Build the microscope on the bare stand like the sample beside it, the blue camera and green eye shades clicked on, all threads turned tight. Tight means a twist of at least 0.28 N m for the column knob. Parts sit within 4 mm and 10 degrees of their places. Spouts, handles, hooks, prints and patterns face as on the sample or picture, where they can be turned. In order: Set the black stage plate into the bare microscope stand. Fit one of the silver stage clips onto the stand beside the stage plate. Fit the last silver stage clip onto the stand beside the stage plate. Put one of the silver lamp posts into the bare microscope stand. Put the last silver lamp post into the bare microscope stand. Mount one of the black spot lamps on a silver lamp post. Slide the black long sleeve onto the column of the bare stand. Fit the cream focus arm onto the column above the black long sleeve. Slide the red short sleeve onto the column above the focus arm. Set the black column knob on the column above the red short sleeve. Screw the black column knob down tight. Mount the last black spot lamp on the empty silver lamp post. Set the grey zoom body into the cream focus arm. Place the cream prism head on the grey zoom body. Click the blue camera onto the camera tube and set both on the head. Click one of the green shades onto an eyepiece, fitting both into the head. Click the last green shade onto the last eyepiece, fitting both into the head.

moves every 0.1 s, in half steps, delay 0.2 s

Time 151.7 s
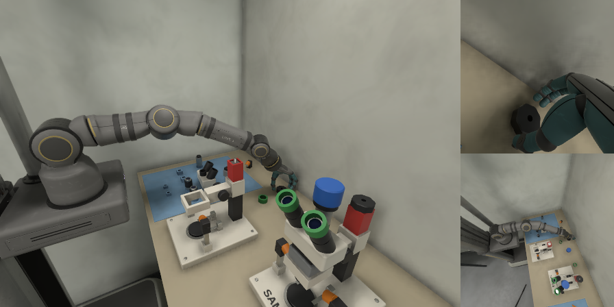C525 R550621424500600500598500521054t513506604i517573605m503573605e451549404

hold
Rt500504500i500497500m500497500
Rt500510500i500492500m500492500
Rt500513500i500488500m500488500
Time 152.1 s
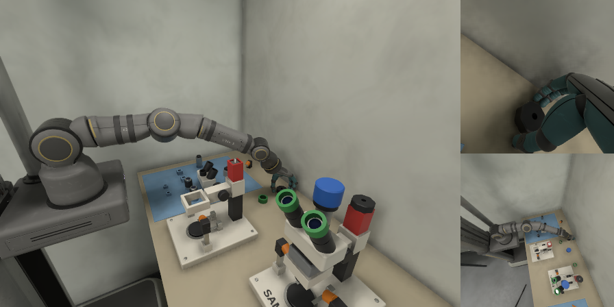C525 R550622424500600500598500521051t513508604i517571605m503572605e451550403

Rt500512500i500488500m500488500
Rt500501500i500499500m501500500
Rt501507499i500496499m500501499
Rt501516497i500492498m500498499
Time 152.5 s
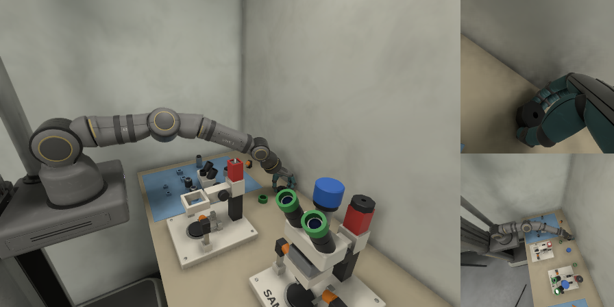C525 R550622424500600500598500521036t513515605i518563606m503563605e451550403

Rt501519496i500488498m500495499
Rt501511498i500492499m500497500
Rt501512497i499489498m500494499
hold
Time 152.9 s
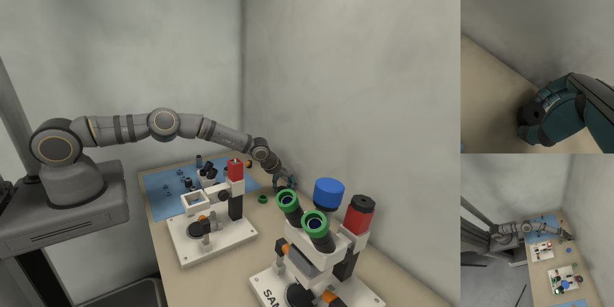C525 R550622424500600500598500521034t513518604i518564605m503564605e451550403

hold
R500484500
R501464498
R500436500500496500500
